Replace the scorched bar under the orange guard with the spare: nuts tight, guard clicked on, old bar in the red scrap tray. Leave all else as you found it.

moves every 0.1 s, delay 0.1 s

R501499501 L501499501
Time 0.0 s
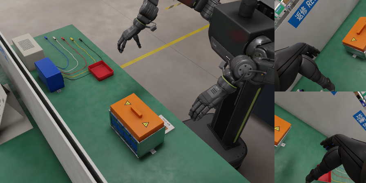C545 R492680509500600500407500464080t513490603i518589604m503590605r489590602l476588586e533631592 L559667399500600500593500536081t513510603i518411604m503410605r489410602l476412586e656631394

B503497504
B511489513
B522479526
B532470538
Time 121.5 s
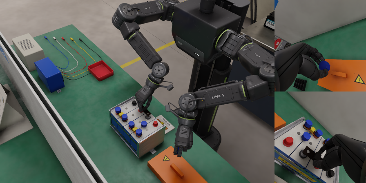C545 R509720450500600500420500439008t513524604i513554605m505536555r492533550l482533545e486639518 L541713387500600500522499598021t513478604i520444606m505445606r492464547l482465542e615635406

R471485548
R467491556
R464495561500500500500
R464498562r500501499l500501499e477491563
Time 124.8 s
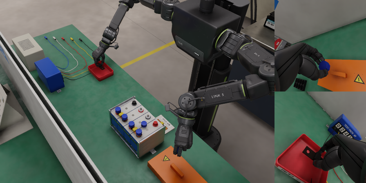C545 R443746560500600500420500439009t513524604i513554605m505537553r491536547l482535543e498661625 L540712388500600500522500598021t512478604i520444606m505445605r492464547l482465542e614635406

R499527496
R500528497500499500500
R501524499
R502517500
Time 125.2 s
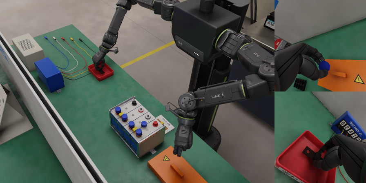C545 R442755559500600500421500439009t513524604i513554605m505537553r491536547l482535543e492662620 L540712388500600500522500598021t512478604i520444606m505445605r492464547l482465542e614635406

R502510500
hold
hold
hold
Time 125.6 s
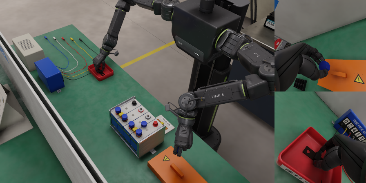C545 R443758559500600500421500439009t513524604i513554605m505537553r491536547l482535543e491663619 L541712388500600500522500598021t512478604i520444606m505445605r492464547l482465542e615635406

hold
Rt501511497i502489497 Lt502489498
R500499501t500504499i500496499
Rt500499500i500501500
R500496501t500499500i500501500
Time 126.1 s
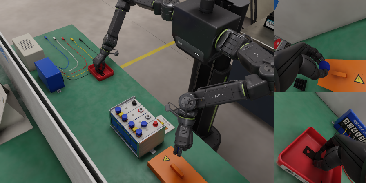C545 R443758559500600500421500439010t512523604i512555605m505537553r491536547l482535543e491663619 L541712388500600500522500598021t513478605i520444606m505445605r492464547l482465542e614635406

R501488500t500498500i500502500
R501477499t500498500i500502500
R503463496t500494500i500505500m500500501r500499501l500500501
R507454489i500505500m500499505r500500503l501498502
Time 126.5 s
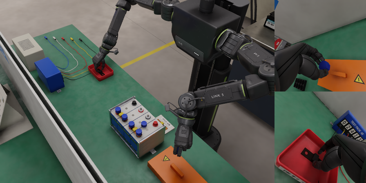C545 R442752558500600500421500439014t512521604i512558605m505537553r491536547l482535543e494662622 L540712388500600500522500598021t513478605i520444606m505445605r492464547l482465542e615635406

R516454475i500504500m500499506r500499503l500498504
R524460460500500500500m500499506r500499506l500499503
R529468449i500501500m500500505l500500502
R532473443r500499504l501500501
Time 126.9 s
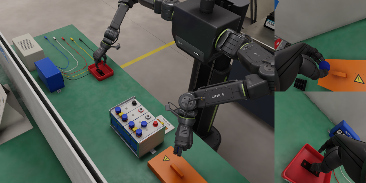C545 R448739548500600500421500439020t512517604i512562605m505536560r491534553l481533547e495661623 L541712388500600500522500598021t513478605i520444606m505445605r492464547l482465542e614635406

R534476441r500500502l501500501
R536477440l500500501
R538478441r500500501l500500501e468502462 L501499501
R539479442l500500501
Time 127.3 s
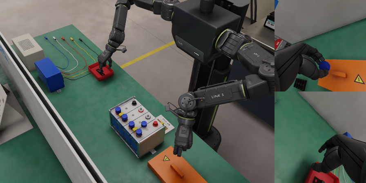C545 R458732529500600500421500439020t512516604i513563605m505536562r491534555l482533548e486660614 L540712388500600500522500598021t513478605i520444606m505445605r492464547l482465542e614635406

R541481443l501500501
R543482444499501500500l501500501e466499443
R546483446l500500501
R549483448l500500501
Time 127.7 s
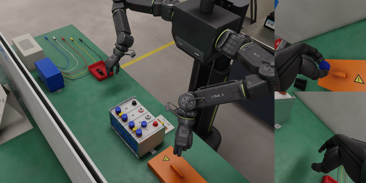C545 R471726511500600500420500440020t512516604i513563605m505536562r491534556l482533549e475661597 L540712388500600500522500598021t513478605i520444606m505445605r492464547l482465542e615636406

R552485450e475489424 Lt500489497m501503499
R553486452e481478415 Le499499499
R554487453e489466407
R554489454e499460403
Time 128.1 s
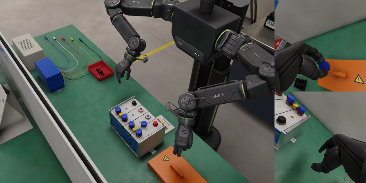C545 R487721495500600499420499440020t512516604i513563605m505536562r491534556l482533550e468656572 L540712388500600500522500598021t512478604i520444606m506445606r492464547l482465542e615636406

R554491454e512459400
R555494454e523458402
R555497454e535458405
R555499454e546460410
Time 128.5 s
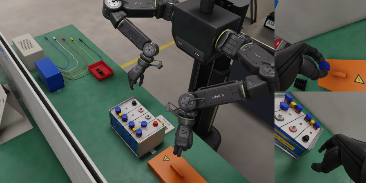C545 R504719480499600500420499440020t512516604i513563605m505536562r491534556l482533550e473643540 L541713388500600500522500598021t512478604i520444606m506445606r492464547l482465542e615636406

R554502454e554468417
R553506453500500500500e551486428
R552516455e541519440
R548525458e532541451 Lt502489497
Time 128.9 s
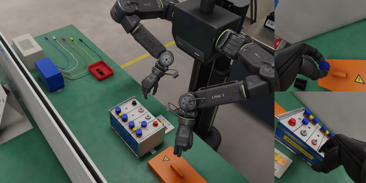C545 R520721464499600500420499440020t512516604i513563605m505536562r491534556l482533550e488636516 L541712388500600500522500598021t512478604i520444606m506445606r492464547l482465542e615636406

R540539467499500499500e526553461
R529550476e521557471
R518555486e515557481 Le499499500
R509554493499500500500e509553491
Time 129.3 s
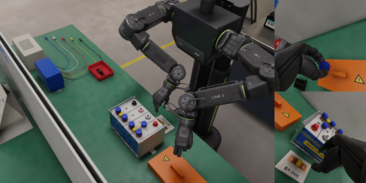C545 R531735455500600500420500441020t512516604i513563605m505536562r491534556l482533550e496653505 L541712388500600500522500598021t512478604i520444606m506445606r492464547l482465542e615636406

R504547499e504546498
R501538502e503539501
R500525502e500527503
hold
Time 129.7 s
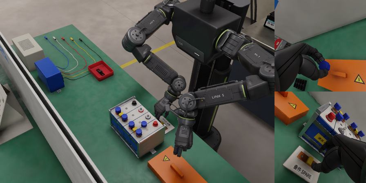C545 R532748454500600500420500441020t512516604i513563605m505536562r491534556l482533550e497666504 L541712388500600500522500598021t512478604i520444606m506445606r492464547l482465542e615635406

hold
hold
hold
R500506502
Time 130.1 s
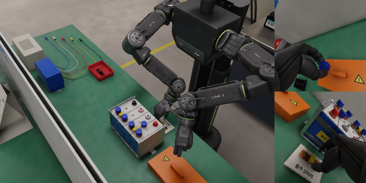C545 R532749454500600500420499441020t512516604i513563605m505536562r491534556l482533550e497667505 L541712388500600500522500598021t512478604i520444606m506445606r492464547l482465542e615636406

R501512502500500499500e500514503 Lt503489497
R501516502e501518503
R500516501e501519504
R500513501e501515503
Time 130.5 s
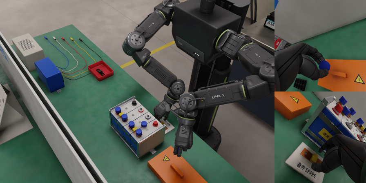C545 R532754454500600500420500441020t512516604i513563605m505536562r491534556l482533550e497672505 L541712388500600500522500598021t514478604i520444606m506445606r492464547l482465542e615635406

R500509501e502513502
hold
R500502501
Lt500489497m499505498
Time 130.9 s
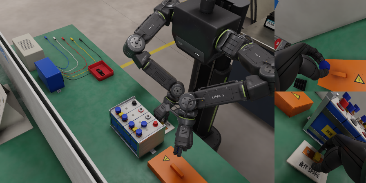C545 R532756454500600500420500441020t512516604i513563605m505536562r491534556l482533550e497674506 L541712388500600500522500598021t515478604i520444606m506445606r492464547l482465542e615635406

R500500502500500500500
Lt499488497
hold
Rt500503500i500497500 Li499508498
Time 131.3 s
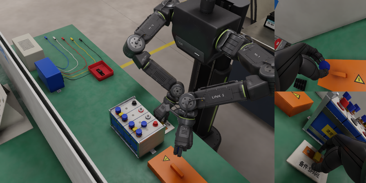C545 R532756454500600500420500441020t512516604i513563605m505536562r491534556l482533550e497675506 L541712388500600500522500598021t513478604i520444606m505445605r492464547l482465542e615635406

Rt500505500i500495500 Lt500487497
Ri500495500
Rt500504500i500494500 Lm500506498
Rt500504500i500494500
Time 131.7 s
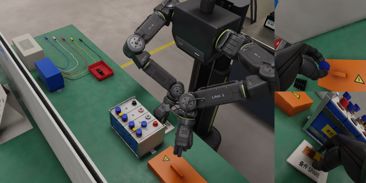C545 R532756454500600500420500441013t512521604i513558606m505536562r491534556l482533550e497675506 L541712388500600500522500598021t513478604i520444606m505445605r492464547l482465542e615635406

Rt500504500i500494500 Lt501486496
Rt500504500i500498500
Ri501495498 Lt501485496
Rt501508498i502489497m500500498r500500498l500500499 Li499508497
Rt501513496i502484495m500500497l501500498
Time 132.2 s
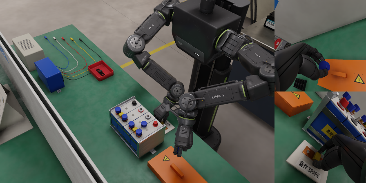C545 R532756454500600500420500441010t512523605i513555605m505536562r491534556l482533550e497675506 L541712388500600500522500598021t513478604i520444606m505445605r492464547l482465542e615635406

R501498501t501515495i502485495r500500497
R501491501t501516495i502484495m500500497l501501498e501489496
R501480501500500501500r500500498l501500498e501479494
R500464501t502516495m500500497r500500498l500500498e499463493
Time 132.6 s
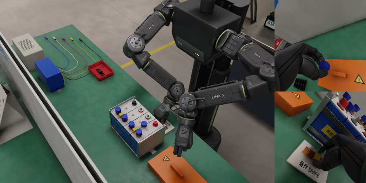C545 R532755454500600500420500441009t512524604i513553605m505536558r491534553l482533547e497672505 L541712388500600500522500598020t513478604i520445605m505445605r492464547l482465542e615635406

R500451501r500500498l500500498e498450494
R499439501e497441497 Le499500500
R497432501m500500498r500500498l500501498e497438502
R491429499e491441511
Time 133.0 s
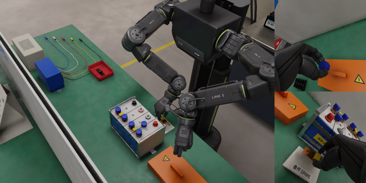C545 R532740454500600500420500441008t513524604i513553606m505536556r492534551l482533545e496655504 L541713388500600500522499598020t513478604i520445605m505445605r492464547l482465542e615635406

R482432497e485451519
R467445493500499500500m500501498r500501498l500501499
R454461490e483464526
R448481489500499500500e487471522
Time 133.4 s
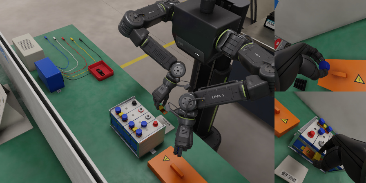C545 R525720452500600500420500440009t513524604i513553606m505537554r492534548l482535544e491641511 L541712388500600500522500598020t513478604i520445605m505445605r492464547l482465542e614635406

R451496489e489484517
R464508492e492499509
R478515496e495507503
R490513499
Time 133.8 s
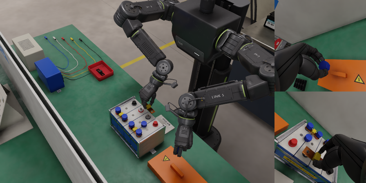C545 R511719449500600500420500440009t513524604i513553606m505538553r492535548l482535543e489638515 L541712388500600500522500598020t513478604i520445605m505445605r492464547l482465542e615635406

hold
hold
hold
hold
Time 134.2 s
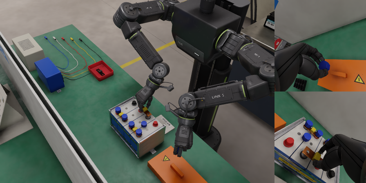C545 R509722449500600500420500440009t513524604i513553606m505538553r492535548l482535543e488639515 L541712388500600500522500598020t513478604i520445605m505445605r492464547l482465542e615635406

R499501502500499500500
R499503502
R499505502
R499506501500499500500
R499506501
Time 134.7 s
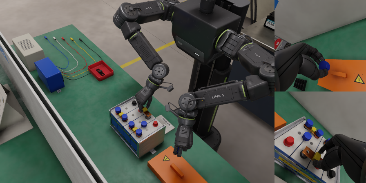C545 R509723449500600500421500439009t513524604i513553606m505538553r492535548l482535543e488640515 L541712388500600500522500598020t513478604i520445605m505445605r492464547l482465542e615635406

R500506501
R500506502
R500506502
R500506502
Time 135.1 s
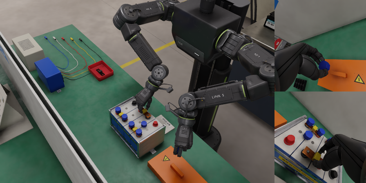C545 R509725449500600500421500439009t513524604i513553606m505538553r492535548l482535543e488642514 L541712388500600500522500598020t513478604i520445605m505445605r492464547l482465542e615635406

R500505501
R501504501
hold
hold
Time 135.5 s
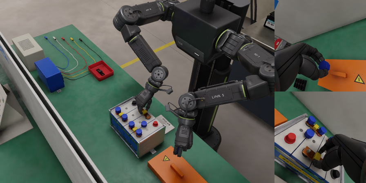C545 R509727449500600500421500439009t513524604i513553606m505538553r492535548l482535543e488643514 L541712388500600500522500598020t513478604i520445605m505445605r492464547l482465542e615635406

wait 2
Rt500508498i501492498
R500500502t500499500i500499500
R500499502i500501500
R500497502t500499500i500502500
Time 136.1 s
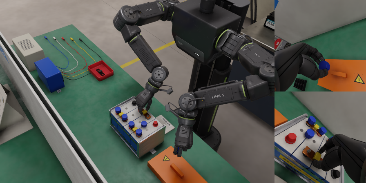C545 R509727449500600500421500439011t513522605i512554606m505538553r492535548l482535543e488643514 L541712388500600500522500598020t513478604i520445605m505445605r492464547l482465542e615635406

R500490501t500499500i500502500
R499482503t500498500i500503500 L500499503
R493473511t500492500i500509500m500500502r500500502l500500501 L495499511500496500500
R485469522t500493500i500507500m500500505r500499505l501498503 L489498522500491500500
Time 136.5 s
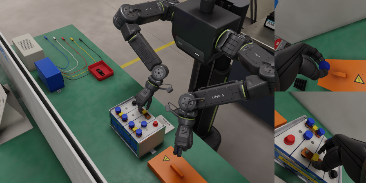C545 R509723449500600500421500439016t512519605i512559606m505537553r492535548l482535543e488640516 L540713388500600501521499598020t513478604i520445605m505445605r492464547l482465542e614635406

R473472535t500496500l500498505 L481498536500485500500
R464478547t500499500i500501499m500500505l500499502 L474498548500481500500
R459485554m500500504r500500502l500500501 L470499556500478500500e431483513
R457489557m500499504r500500502l500500501 L468499560500476500500e420473525
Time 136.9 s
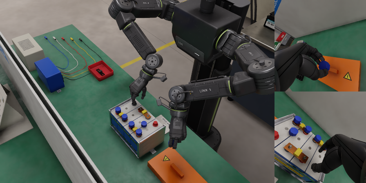C545 R499715462499600500421500439022t512515605i513563605m505537560r492534553l482533547e480633530 L533712401500600501503499600020t513478604i520445605m505445605r492464547l482465542e599632408

R457491558l500500502 L468498561500475500500e416467537
R456492559r500500502 L469498561500474500500e417467548
R457492559e482505579 L469498560500474500500e422471556
R457492559l501500501e485517586 L468498561500474500500e430481557
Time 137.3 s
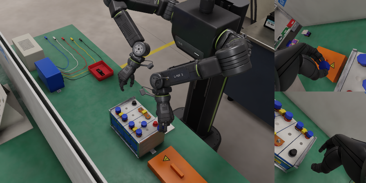C545 R485712480500600500421500438022t512515605i513563605m505536562r492534555l482533549e473630553 L523712419500600501475499597020t513478604i520445605m505445605r492464547l482465542e573622421

R457493558e490530591 L468498561500475500500e439493553
R456493558500501500500e499534591 L468499561500475500500e445499555
R456493558l500500501e508536589 L469501560500475500500e450504555
R457493558e516531582 L470504558500475501500e455508555
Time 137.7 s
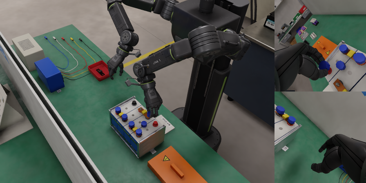C545 R471710498500600500421500439022t512515605i513563605m505536562r492534555l482533550e472640582 L513712438500600500450500586020t513478604i520445605m505445605r492464547l482465542e555620439

R459493555e521527572 L474509552501478501500e461513549
R463494550e524525561 L479513542501481501500e468517541
R468494542 L487518527501487500500e478519525
R475495534 L494519514e485520510
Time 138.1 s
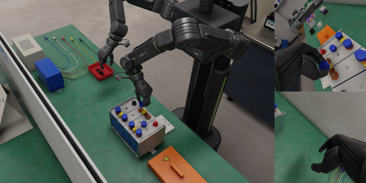C545 R459708515500600499421500439022t512515605i513563605m505536562r492534555l482533550e479648603 L505716453500600500432500573020t513478604i520445605m505445605r492464547l482465542e544624452

R484496522 L498515505
R492498512 Lt500485496i499507499m500507498
L501503500500500501500
hold
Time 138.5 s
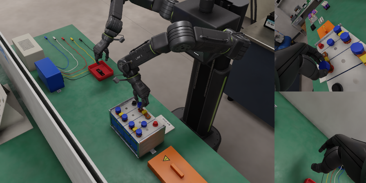C545 R454708520500600500421500439022t512515605i513563605m505536562r492534555l482533550e482650609 L505719454500600500430500571020t512477604i520444606m505444606r492464547l482465542e542627453

hold
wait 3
R502499499 L503500499
R503499498 L503500498
L503500498
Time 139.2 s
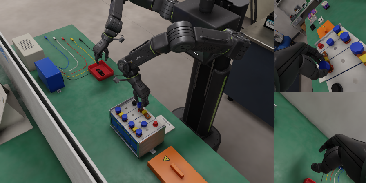C545 R454708520500600500421500439022t512515605i513563605m505536562r492534555l482533550e482650609 L505720454500600500430500572020t512477604i520444606m505444606r492464547l482465542e542627453

hold
hold
hold
L503501500
L504503500
